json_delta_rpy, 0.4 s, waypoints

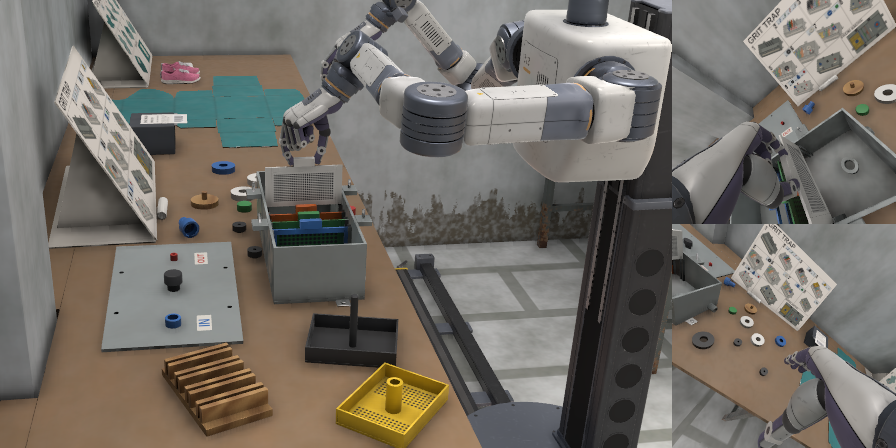R 380 -482 217, 0 0 -100, 100 0 0, 96, tips 15 -12 123, 21 106 124, 4 106 125, -13 107 122, -28 104 102. L 555 -55 184, -1 2 -100, -100 0 1, 21, tips 16 -22 124, 16 -71 125, 7 -45 63, -10 -43 56, -22 -42 51. Base. Camera 792 1525 752, -17 -90 -40, -98 18 3

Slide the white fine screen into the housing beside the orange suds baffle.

{"right": {"position": {"x": -0.1, "y": 0.1, "z": -0.1}, "thumb": {"thumb_x": -0.1, "thumb_y": 0.1, "thumb_z": 0.0}, "index": {"index_x": 0.0, "index_y": -0.1, "index_z": 0.0}, "ring": {"ring_x": 0.0, "ring_y": -0.1, "ring_z": 0.0}}, "left": {"position": {"x": 0.0, "y": 0.0, "z": -8.0}, "grip": 0.07, "thumb": {"thumb_x": 2.4, "thumb_y": -25.0, "thumb_z": -7.1}, "index": {"index_x": 3.3, "index_y": 24.7, "index_z": -8.1}, "middle": {"middle_x": 0.0, "middle_y": -0.1, "middle_z": 0.0}, "ring": {"ring_x": -0.1, "ring_y": -0.2, "ring_z": -0.1}, "little": {"little_x": 0.7, "little_y": 0.8, "little_z": 0.8}}, "base": {"forward": 0.0, "left": -0.5, "turn_left": 0.0}}
